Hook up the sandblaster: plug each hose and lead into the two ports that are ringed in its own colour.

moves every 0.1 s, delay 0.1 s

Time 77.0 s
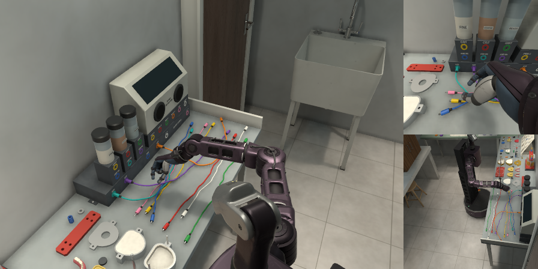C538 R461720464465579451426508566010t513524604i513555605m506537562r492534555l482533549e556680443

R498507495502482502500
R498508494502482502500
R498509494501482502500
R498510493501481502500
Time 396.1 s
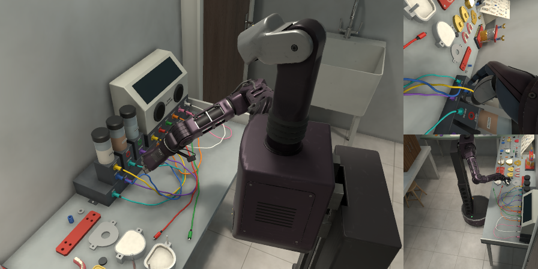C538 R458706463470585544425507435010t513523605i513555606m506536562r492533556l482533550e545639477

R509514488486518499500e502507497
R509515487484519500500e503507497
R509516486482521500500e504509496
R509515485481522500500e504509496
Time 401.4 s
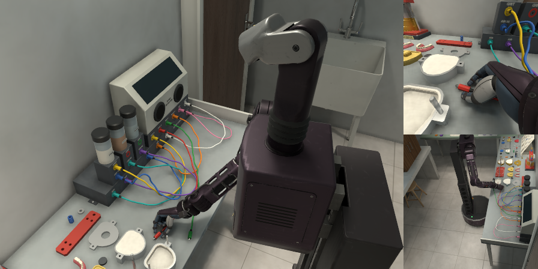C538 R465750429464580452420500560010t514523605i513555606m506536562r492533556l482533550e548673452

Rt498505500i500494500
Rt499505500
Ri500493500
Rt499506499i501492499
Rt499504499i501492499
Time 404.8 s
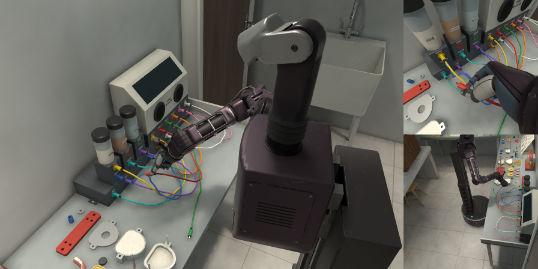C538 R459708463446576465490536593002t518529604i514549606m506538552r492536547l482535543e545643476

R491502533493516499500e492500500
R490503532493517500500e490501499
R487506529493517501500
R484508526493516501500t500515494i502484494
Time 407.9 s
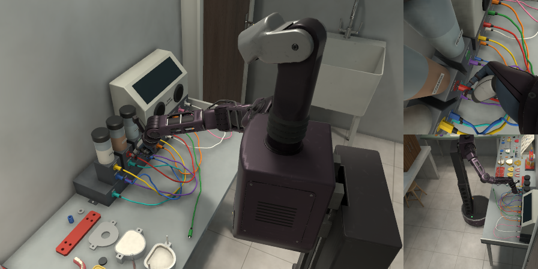C538 R438715492429568481535557574001t513530604i514549606m506538552r492536547l482535543e524653468

R495501498
R494500498
R494500499
R493499500
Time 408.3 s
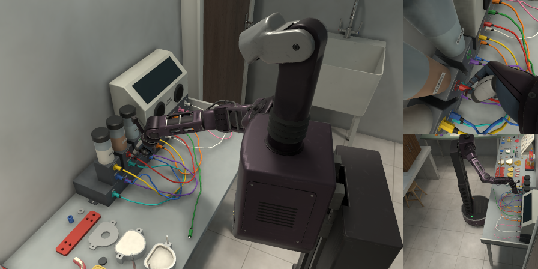C538 R437715492430568481535557574001t513530604i513549606m506538552r492536547l482535543e523653467

R492499500
R492499499
hold
hold
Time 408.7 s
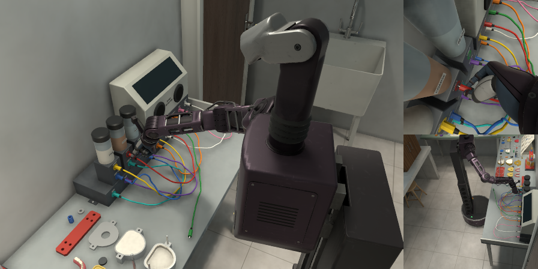C538 R437715492430568481535557574001t512530604i513549606m506538552r492536547l482535543e522654467

R496499499500500501500t503514495i503484494
R499499499t501500500i500499500
R499499499t500498500i500502500
Rt499496500i499503500
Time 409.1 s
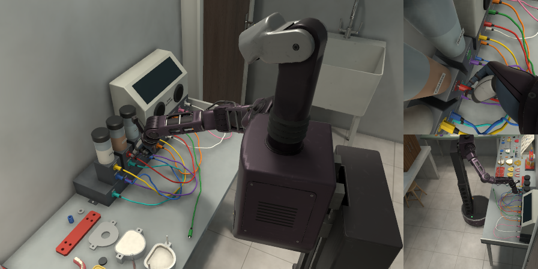C538 R437715492429568481535557574003t512529604i513551606m506538552r492536547l482535543e523653467

Rt500493500i499506499m500500502r500500501l500499501
R501499498m500499506r500498505l501497503
R504500497t501497500m500499504r500499504l500499504
R507501496500501500500i500500499m500499506r500498506l500499503
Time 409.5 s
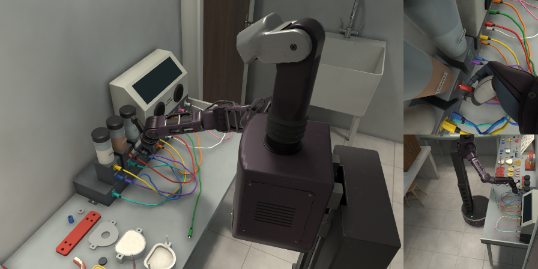C538 R437715492429568481535557574011t512523604i512556606m506537556r492535549l482533544e523653467

R508501494m500501503l500500504
R507500494500501500500i500499500m499501503r500499504
R505500496m499500502r500500502l501500503
Rm500500502l500500501
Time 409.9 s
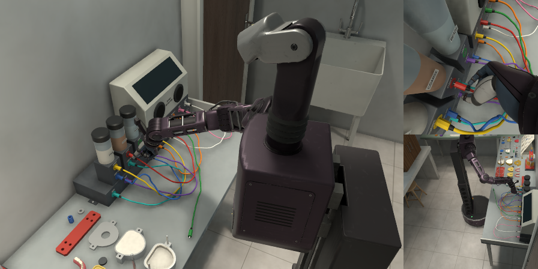C538 R440716490429568481536557574011t512523604i512556605m505537560r492534554l482533549e526654468

Rl500500501
Rm500500502
Rt500504500i500495500
R500500499
R500501499i501494500
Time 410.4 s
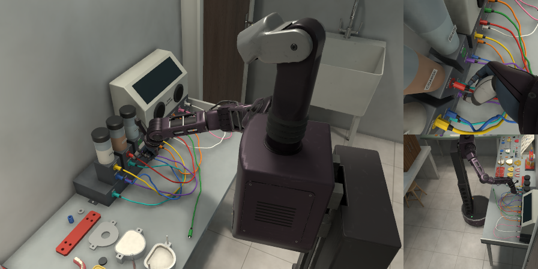C538 R440716490429568481536557574008t512525604i513554606m505537562r492534555l482533550e526654468

Rt500503501i501494500
Rt500503500i501494500
Rt500504500i500494500
Rt500505500i500495500
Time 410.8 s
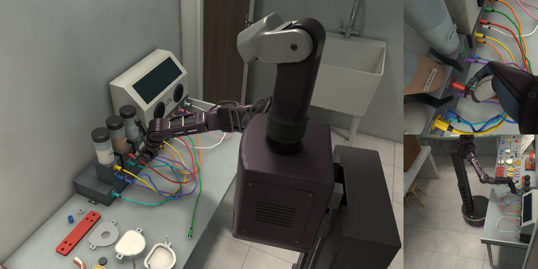C538 R440716490429568481536557574001t512528605i514548606m505537562r492534555l482533550e526654468

Ri500499499
Rt501503499i501494498
R500498499t501510497i502486496m500500498r500500499l500500499
R500496500t502515495i503483494m500500497r500500497l501500498
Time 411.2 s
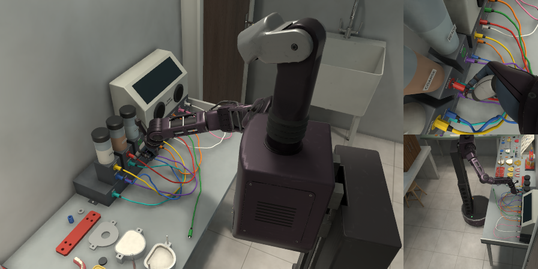C538 R440716490429568481536557574000t512529605i514545606m505537562r492534555l482533550e526654468

R499496500
R497498500m500500497l501500498
R495499500r500500498l500500498
R493499500m500500497r500500498
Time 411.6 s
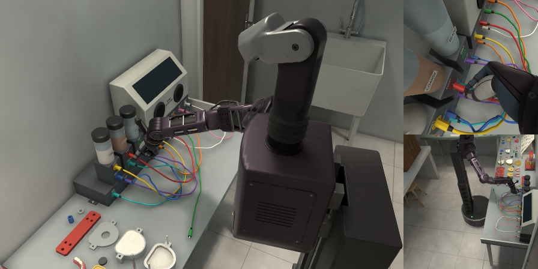C538 R440716491429568481536557574000t512529605i514544606m505537559r492534552l483533548e526653468

R492499500
R491499500m500500497r500500498l500500498
R490499500
R489499500e492498500
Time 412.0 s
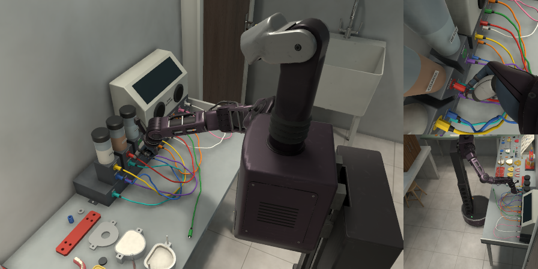C538 R440716491429568482536557574000t511530605i514544606m505537556r492534550l482533546e525654467

R489499500t503515495m500500498r500501498l500501498
hold
hold
R490498502t504522492i504478490m500501500r499501499l500501500
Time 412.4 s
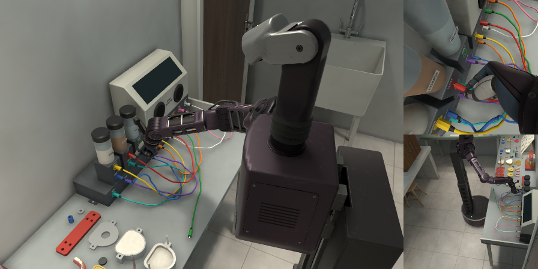C538 R440716491430569482537557573000t511530605i514545606m505537554r492534548l482534543e524653468

R490497503t505528487i506472485m500501500l500501500
R488497503t505528487i506471484
R487498502m500500499r500501499
R488499499t505528487
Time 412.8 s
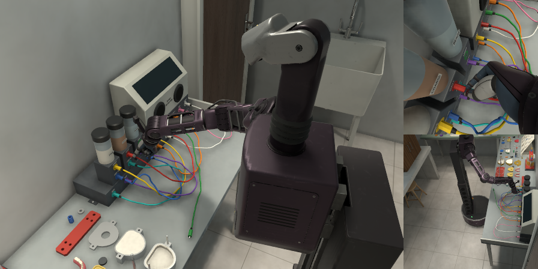C538 R439715492430569482537557573000t510531605i514544606m505538553r491535547l482535543e523653468

R487499499l500500499
hold
hold
hold
R491499499t505525488i505474486m500500501r500500501l500500501
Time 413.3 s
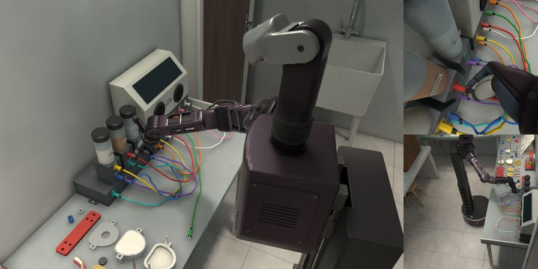C538 R439715492430569482537557573000t510531605i514544606m505538553r491536547l481535542e522653467

R495498500t504513495i502488494m500499504r500498502l501499503
R503493500t503498499i500505499m500499507r500499505l501498506
R511487501t502493500i499510499m500501506r500498507l501498506
R523482498502497500500t501489501i499512500m500498504
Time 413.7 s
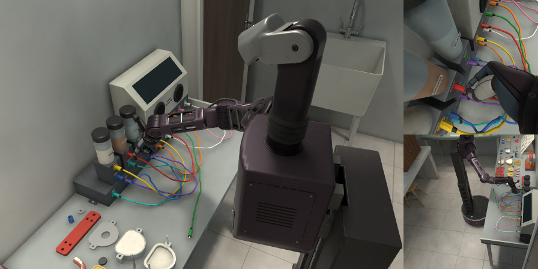C538 R440712492429568482536557574000t513531604i514547604m505537559r492534551l482533548e527651470

R532479493505495498500t500492501i499509501m500499503r500500504
R538479487508492497500t500497500m500499503r500500502l500500501
R540481483510489496500
R536484482510489496500i500499500
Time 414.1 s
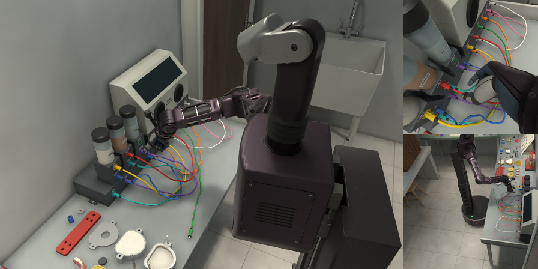C538 R453705489433572482531549581010t513524604i513556605m505536562r492534555l482533550e538645475

R531487484509490497500i500499500
R524491487507492498500
R518494490505494498500
R510497494503497499500
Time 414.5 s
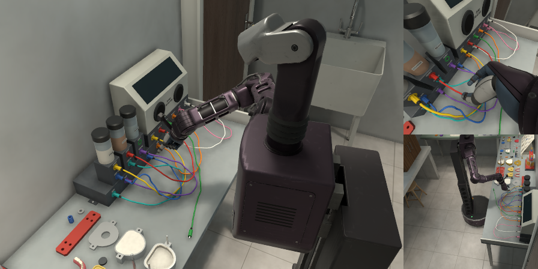C538 R466700483438577483521538590009t512524604i513555605m505536563r492534555l482533550e549634479

hold
hold
hold
hold
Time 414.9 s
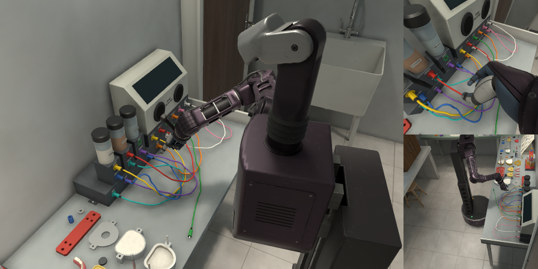C538 R468700483439577483520536591009t512524604i513555605m505536563r492534555l482533550e551632479

hold
R499499499
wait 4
R500502497500498499500
R500505494499496497500
R500508490498494496500
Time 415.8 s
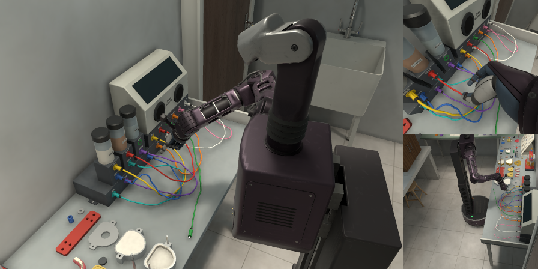C538 R468700482439577482519536591009t512524604i513555605m505536563r492534555l482533550e550632479

R501511487498491495500
R502514484497487494500e500509497
R502517480496484493500e500513496
R503519477495482493500e500515495
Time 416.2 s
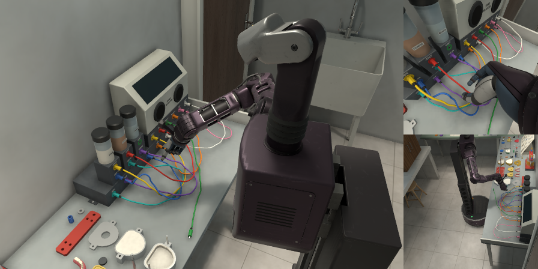C538 R468705477448581472509538592009t512524604i513555605m505536563r492534555l482533550e550635478

R504519475495480493500e501516494
R505520472494478494500e502517493
R506520469493476495500e503519492
R508520469493475497500e504519491
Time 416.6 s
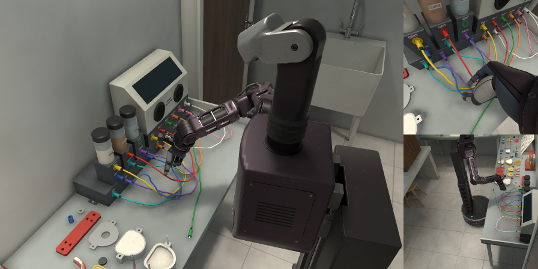C538 R470714466468582453487546588009t512524604i513555605m505536563r492534555l482533550e550642476

R509519469492474500500e506520489
R509517469492473502500e508521487
R510516470493473505500e509521486
R511516471493474508500e511520485
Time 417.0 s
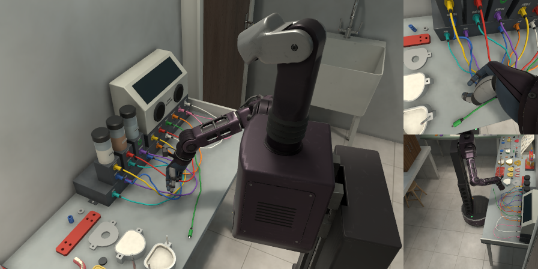C538 R475722452491576435456555571009t512524604i513555605m505536563r492534555l482533550e552651471

R512514475494476510500e512520484
R512513477495478512500e514519483
R512513481496481514500e514518483
R512512484498483515500e515516482
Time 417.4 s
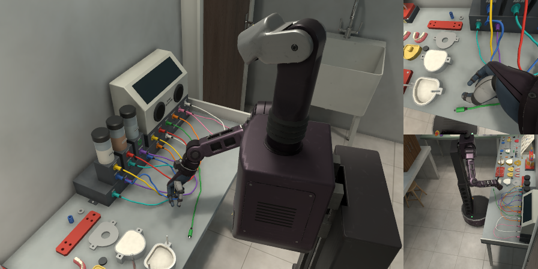C538 R480728441505569428427552545009t512524604i513555605m505536563r492534555l482533550e558660464

R512511488500485516500e516514481
R512512491501488516500e516513481
R513512494503490515500e516511482
R513511496505492514500e516509483
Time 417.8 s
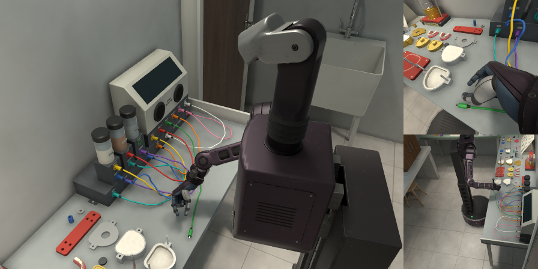C538 R485733436505569428410534526009t512524604i513555605m505536563r492534555l482533550e564666456

R512510498505494513500
R512510500506496512500
R512509502506497510500
R510508502506498508500
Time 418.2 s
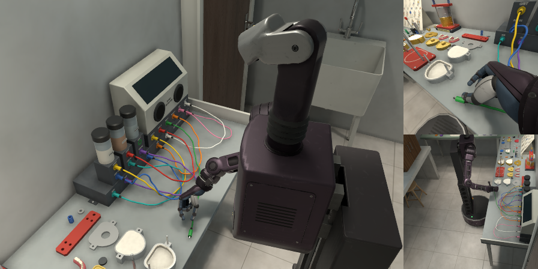C538 R491738436497575434403513520009t512524604i513555605m505536563r492534555l482533550e571669449

R509507502505499506500
R508506501504499505500
R505504501503499503500
R502502500502500502500
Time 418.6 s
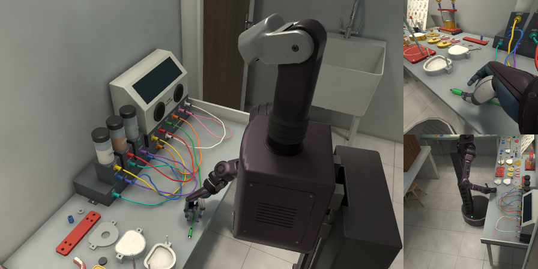C538 R495741437490579439402502518009t512524604i513555605m505536563r492534555l482533550e575671444

R500501499501500501500
R500500499
hold
hold
R499500499
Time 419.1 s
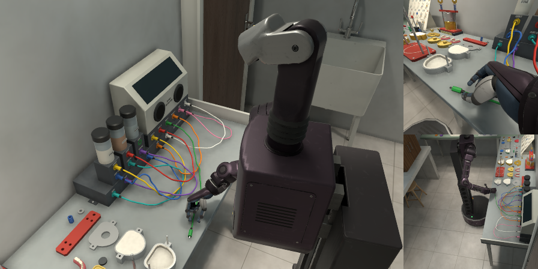C538 R496742437489580441402500518009t512524604i513555605m505536563r492534555l482533550e575671443

hold
hold
R499500499501500499500
hold
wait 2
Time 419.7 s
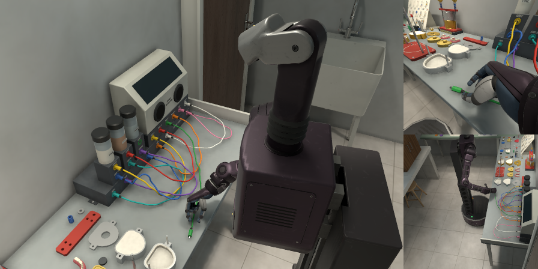C538 R496742437490580441402500518009t512524604i513555605m505536563r492534555l482533550e575671443

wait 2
R497503495
R495506490500499500500
R493510486500498500500e492506497
R493512485
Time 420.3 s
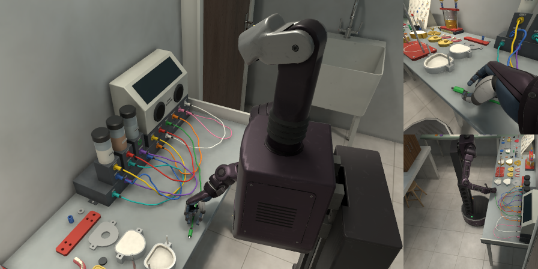C538 R495744435490580441401500517009t512524604i513555605m505536563r492534555l482533550e574672442

R495513489501499500500
R497513494
R498510497
R499507499
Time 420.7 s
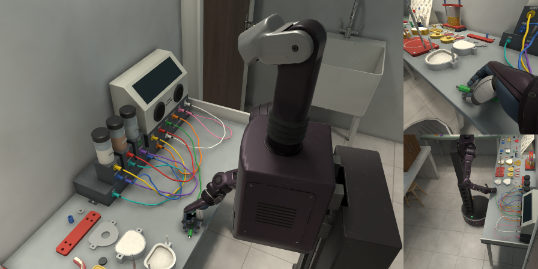C538 R493749431491581441401500515009t512524604i513555605m505536563r492534555l482533550e571675440

hold
hold
Rt499504500i500495500
hold
Ri500495500
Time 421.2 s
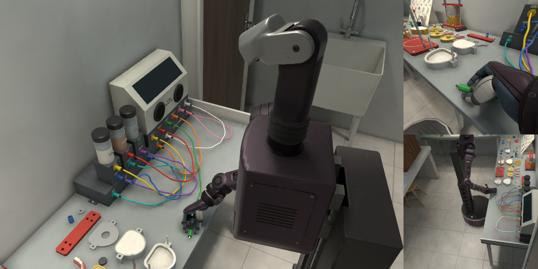C538 R493750431491580441401500515009t514524604i513554606m505536563r492534555l482533550e570676439

Rt499504500i500493499
Rt499504500
Rt499500500
Rt500510497i502488496m500500499r500500499l500500499
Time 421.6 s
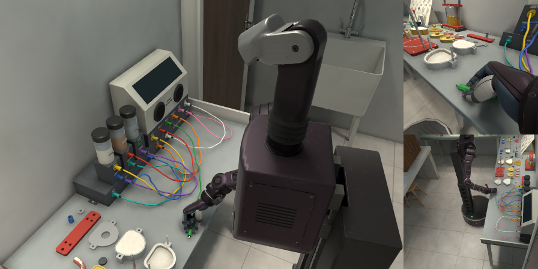C538 R492750431490580441401500515004t514527605i513551606m505536563r492534555l482533550e570676439

R501503498t501521491i504478490m500500497r500500498l501500498
Rt503529486i506472484r500500497
Ri505473485m500500497l501500498
Rt502528487i505472485m500500497r500500498l501500498
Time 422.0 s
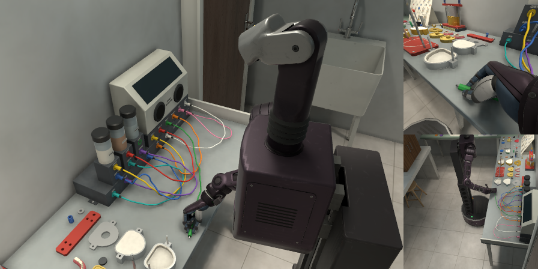C538 R492750431491580441401500515001t514529604i513549605m505536560r492533553l483533548e570676439

Rt502527487i506472485r500500498
Rm500500497r500500498l500500498
R501501499
R501498501m500500497r500500498l500500498
R501493504
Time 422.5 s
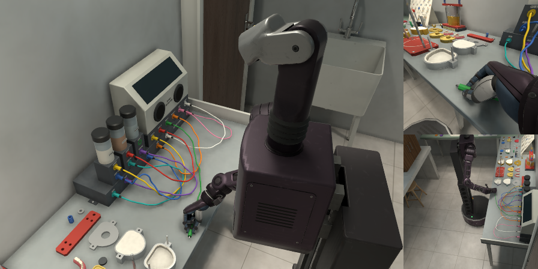C538 R493750431491581441401500515001t514529604i513549605m505537556r492533551l482533545e570676439

R501485509t502524489i505475487m500500498r500501498l500501498
R501478512499502499500t500516494i503482493m500501498r500501498
R500469515499506498500t500512496i502486495
R498463518500510496500r500501499l500501499
